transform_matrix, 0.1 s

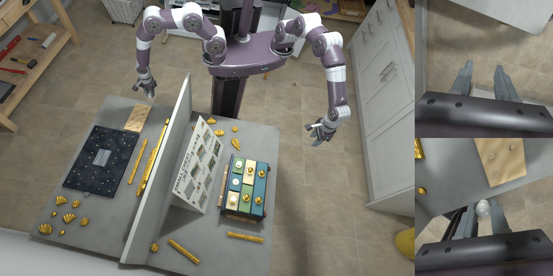R 20 -564 151, 0 -1 -100, -58 -82 0, 26. L 568 197 289, -1 0 -100, -96 27 1, 40. Base. Camera 984 -446 1255, -47 13 -87, 21 98 3
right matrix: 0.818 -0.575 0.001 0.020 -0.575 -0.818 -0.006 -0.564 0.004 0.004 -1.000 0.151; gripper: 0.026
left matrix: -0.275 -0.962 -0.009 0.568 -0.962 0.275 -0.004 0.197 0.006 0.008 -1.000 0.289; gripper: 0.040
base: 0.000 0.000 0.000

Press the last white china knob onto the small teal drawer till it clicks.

right matrix: 0.818 -0.576 -0.001 0.022 -0.576 -0.818 -0.009 -0.561 0.004 0.008 -1.000 0.152; gripper: 0.000
left matrix: -0.274 -0.962 -0.012 0.571 -0.962 0.274 -0.007 0.201 0.010 0.009 -1.000 0.287
base: 0.003 0.005 0.042
